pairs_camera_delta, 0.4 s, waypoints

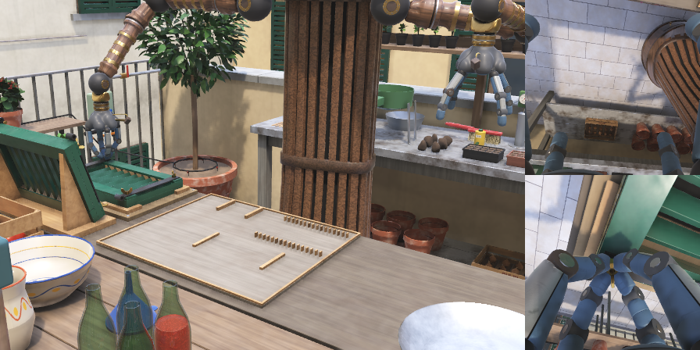R -626 -83 2311, 0 95 31, -86 15 -48, 11, tips 0 -15 179, 14 -1 179, 0 15 179, -16 0 179. L 588 -175 1608, 0 95 31, -95 9 -29, 195, tips 0 110 179, 110 0 179, 0 -110 179, -110 0 179. Base. Camera 728, 1 -95 -31

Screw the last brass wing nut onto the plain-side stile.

R: position x=+0 y=+1 z=+0 rotation rx=+0.0 ry=+12.2 rz=+4.0 grip=-11 thumb thumb_x=+0 thumb_y=+4 thumb_z=-2 index index_x=-7 index_y=+0 index_z=-3 middle middle_x=+0 middle_y=-6 middle_z=-3 ring ring_x=+6 ring_y=+0 ring_z=-3 | L: position x=+1 y=+0 z=+0 rotation rx=+0.1 ry=+0.3 rz=+0.6 | base forward=+0 left=+0 turn_left=+0.0
